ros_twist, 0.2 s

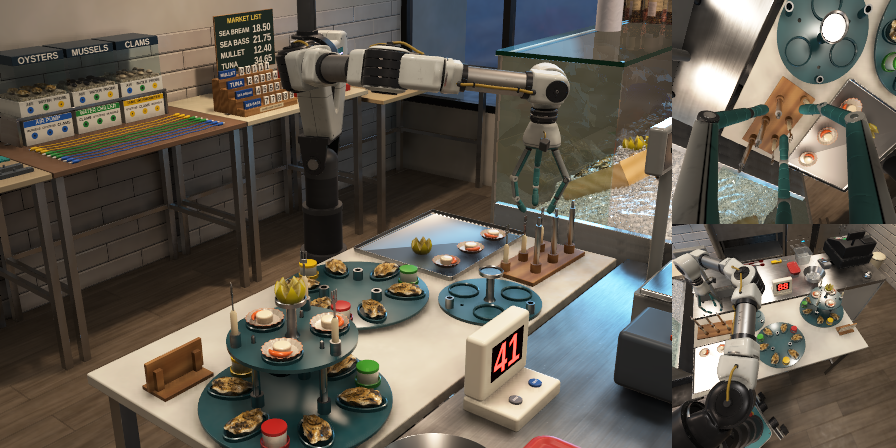R 647 -314 184, -1 0 -100, -93 37 1, 54, tips 0 -34 200, 29 16 199, -29 17 200. Base. Camera 763 -2118 820, -30 88 -36, 95 31 -2

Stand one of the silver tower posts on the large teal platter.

twist: {linear: {x: 0.013, y: 0.009, z: -0.024}, angular: {x: -0.02, y: 0.00, z: -0.01}}
gripper: {position: 0.054}
thumb: {thumb_x: 0.000, thumb_y: 0.000, thumb_z: 0.000}
index: {index_x: 0.000, index_y: 0.000, index_z: 0.000}
middle: {middle_x: 0.000, middle_y: 0.000, middle_z: 0.000}
cmd_vel: {linear: {x: 0.000, y: 0.000}, angular: {z: 0.00}}
